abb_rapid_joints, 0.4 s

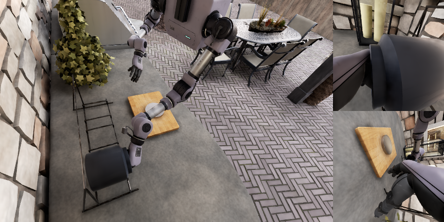R joints -43 42 132 -139 35 111, 264 -210 1050, 57 -20 -80, 25 97 -6, 96, tips 15 -13 123, 26 106 124, 5 106 125, -16 106 122, -40 102 103. L joints 25 -4 56 -39 -38 109, 694 278 1018, 64 -29 -71, -35 -94 7, 24, tips 15 -18 125, 22 -68 126, 5 -45 62, -12 -43 56, -28 -40 50. Torso joints 667. Base. Camera 806 562 1766, -53 -40 -75, -71 68 15
T_ROB_R: MoveAbsJ [-42.6,41.6,131.5,-139.4,35.2,111.0], vmax, fine, tool0;
T_ROB_R: g_MoveTo 96.0;
T_ROB_R: Set_thumb [15.5,-12.6,122.9];
T_ROB_R: Set_index [25.9,105.7,124.2];
T_ROB_R: Set_middle [5.0,105.8,125.2];
T_ROB_R: Set_ring [-16.1,106.5,121.9];
T_ROB_R: Set_little [-39.7,102.1,103.2];
T_ROB_L: MoveAbsJ [25.4,-3.6,55.9,-39.3,-37.6,108.9], vmax, fine, tool0;
T_ROB_L: g_MoveTo 23.9;
T_ROB_L: Set_thumb [14.6,-17.8,124.5];
T_ROB_L: Set_index [22.3,-68.1,126.1];
T_ROB_L: Set_middle [5.0,-45.4,62.2];
T_ROB_L: Set_ring [-11.8,-43.2,55.6];
T_ROB_L: Set_little [-27.8,-40.2,50.4];
Set_torso [667.2];
Set_base [0.0,0.0,0.0];

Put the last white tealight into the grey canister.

T_ROB_R: MoveAbsJ [-42.7,41.6,131.6,-139.4,35.2,111.1], vmax, fine, tool0;
T_ROB_R: Set_thumb [15.6,-12.6,122.9];
T_ROB_R: Set_index [25.6,105.4,124.0];
T_ROB_R: Set_middle [5.0,105.7,124.9];
T_ROB_R: Set_ring [-16.1,106.3,121.9];
T_ROB_R: Set_little [-39.7,102.0,103.2];
T_ROB_L: MoveAbsJ [21.2,-3.3,63.9,-35.8,-40.4,104.6], vmax, fine, tool0;
T_ROB_L: g_MoveTo 32.3;
T_ROB_L: Set_thumb [15.0,-11.2,124.5];
T_ROB_L: Set_index [22.9,-75.4,126.0];
T_ROB_L: Set_middle [5.0,-44.9,64.7];
T_ROB_L: Set_ring [-11.7,-42.2,57.5];
T_ROB_L: Set_little [-27.7,-39.3,52.4];
